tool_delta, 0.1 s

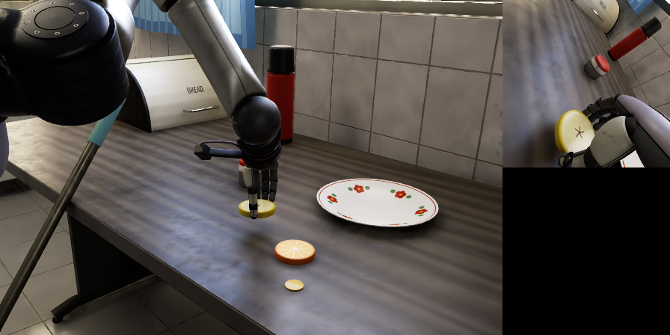R 13 354 792, 0 100 0, 16 0 99, 59, tips 13 4 104, 18 76 106, 3 76 105, -10 71 102. Camera 1156, 0 34 94, 100 -1 0

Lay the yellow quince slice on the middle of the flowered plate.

R447531490500500513485t500505500i500497500m500499500r500500500
